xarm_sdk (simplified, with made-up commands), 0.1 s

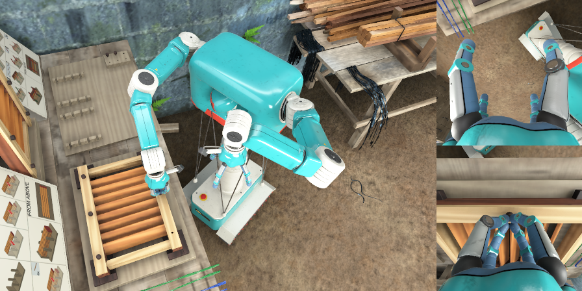R 529 14 101, -1 0 -100, 96 26 -1, 5, tips 0 -9 123, 10 0 123, 0 10 123, -10 0 124. L 415 237 344, 0 0 -100, 0 -100 0, 126, tips 0 73 123, 73 0 123, 0 -73 123, -73 0 123. Base. Camera 911 523 1253, -48 -33 -81, -63 77 6
right.set_servo_cartesian([529.5, 14.3, 101.4, -179.4, -0.3, 105.3])
right.set_gripper_position(37)
right.move_thumb(0.0, -9.0, 123.0)
right.move_index(9.9, 0.0, 123.4)
right.move_middle(0.0, 9.9, 123.3)
right.move_ring(-10.0, 0.0, 123.6)
left.set_servo_cartesian([414.9, 236.6, 343.6, -179.9, 0.1, -0.2])
left.set_gripper_position(850)
left.move_thumb(0.0, 72.7, 123.1)
left.move_index(72.8, 0.0, 123.1)
left.move_middle(0.0, -72.8, 123.1)
left.move_ring(-72.8, 0.0, 123.1)
base.move(0.0, 0.0, 0.0)

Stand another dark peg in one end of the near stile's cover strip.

right.set_servo_cartesian([529.3, 14.0, 108.3, -179.4, -0.3, 105.3])
right.set_gripper_position(102)
right.move_thumb(0.0, -16.5, 123.0)
right.move_index(16.4, 0.0, 123.5)
right.move_middle(0.0, 16.5, 123.4)
right.move_ring(-16.6, 0.0, 123.2)
left.set_servo_cartesian([415.0, 236.7, 343.3, -179.9, 0.1, -0.2])
base.move(-0.3, 0.0, 0.0)
